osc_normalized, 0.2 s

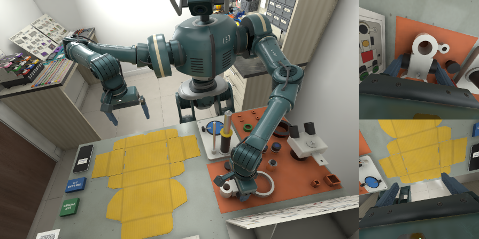R 320 -358 246, 0 0 -100, 0 -100 0, 110. L 560 -25 29, 0 0 -100, -100 0 0, 76. Base. Camera 775 -187 667, -69 0 -73, 15 98 -14

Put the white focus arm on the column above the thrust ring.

[0.000, 0.000, 0.000, 0.000, 0.000, 0.000, -1.00, -0.002, -0.001, -0.001, 0.000, 0.000, 0.000, -0.20, 0.000, 0.000, 0.000]
